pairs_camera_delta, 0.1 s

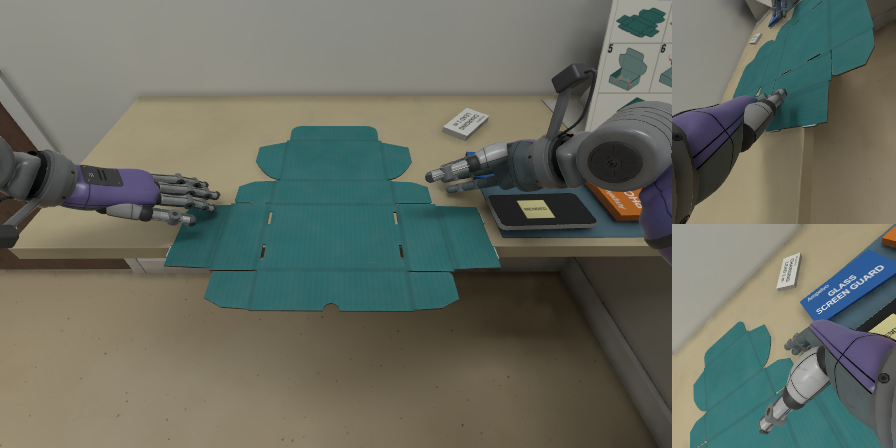R 161 -77 498, -86 17 49, 46 -20 87, 96, tips 15 -12 123, 21 106 124, 4 107 125, -16 108 122. L -283 12 501, -10 55 83, -84 40 -37, 27, tips 55 -104 75, 28 -139 102, 7 -153 102, -17 -144 98. Base. Head 0 47. Camera 1142, 0 -68 -73

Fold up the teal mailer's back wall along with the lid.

R: position x=+11 y=-21 z=+19 rotation rx=+2.8 ry=-7.1 rz=+0.0 thumb thumb_x=+0 thumb_y=+0 thumb_z=+0 index index_x=+0 index_y=+0 index_z=+0 middle middle_x=+0 middle_y=+0 middle_z=+0 ring ring_x=+2 ring_y=-1 ring_z=+0 | L: position x=+29 y=+5 z=-25 rotation rx=-2.0 ry=+3.6 rz=-0.6 grip=+2 thumb thumb_x=+0 thumb_y=+0 thumb_z=+0 index index_x=-1 index_y=-4 index_z=-4 middle middle_x=-2 middle_y=+0 middle_z=+0 ring ring_x=+0 ring_y=+0 ring_z=+0 | base forward=+0 left=+0 turn_left=+0.0
